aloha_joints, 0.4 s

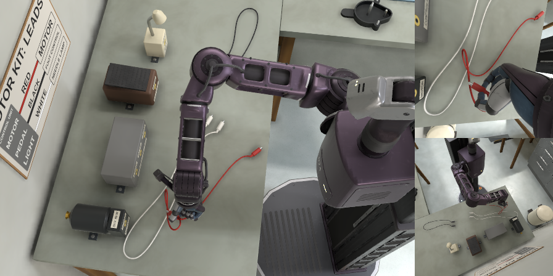R joints 103 17 -113 101 -85 62 40, 490 35 894, 52 47 -71, -56 -45 -70, 4, tips 15 26 90, 16 47 92, 5 37 56, -9 35 49, -18 34 45. Torso joints 611. Base. Camera 411 351 2079, -2 -41 -91, -99 10 -3
[1.797, 0.305, -1.977, 1.754, -1.475, 1.086, 0.696, 0.05, 0.015, 0.026, 0.090, 0.016, 0.047, 0.092, 0.005, 0.037, 0.056, -0.009, 0.035, 0.049, -0.018, 0.034, 0.045, 0.611, 0.000, 0.000, 0.000]

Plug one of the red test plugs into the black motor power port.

[1.727, 0.290, -1.985, 1.665, -1.621, 0.964, 0.420, 0.00, 0.015, 0.031, 0.088, 0.017, 0.040, 0.088, 0.005, 0.038, 0.053, -0.009, 0.036, 0.047, -0.018, 0.035, 0.043, 0.611, 0.000, 0.000, 0.000]
